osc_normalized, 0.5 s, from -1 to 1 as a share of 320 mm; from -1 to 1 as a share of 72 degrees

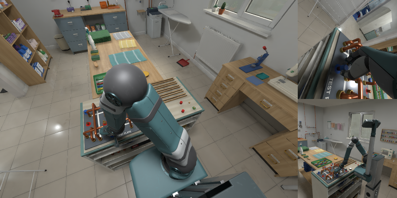R 371 281 64, 23 -17 -96, 43 90 -6, 14, tips 15 31 124, 24 62 125, 6 60 125. Base. Head -21 51. Camera 11 146 792, 58 -22 -78, -35 -94 0

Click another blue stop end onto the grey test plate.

[-0.002, 0.002, -0.018, 0.000, 0.000, 0.000, 0.99, 0.000, 0.000, 0.000, 0.000, 0.000, 0.000, 0.000, 0.000, 0.000, 0.000, 0.000, 0.000, 0.000, 0.000]
